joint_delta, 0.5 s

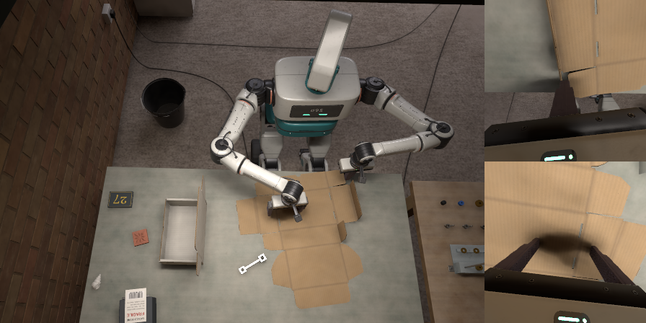R joints 98 29 -93 90 -83 91 -126, 492 -124 15, 0 0 -100, 11 -99 0, 120. L joints 103 43 -91 123 -77 93 -94, 353 151 36, -1 2 -100, 10 -99 -2, 0. Torso joints 203. Base. Camera 895 -318 1518, -39 1 -92, 2 100 1

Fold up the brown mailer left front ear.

R491498494499496490502501 L531402538428551480536501 T498 B500500500
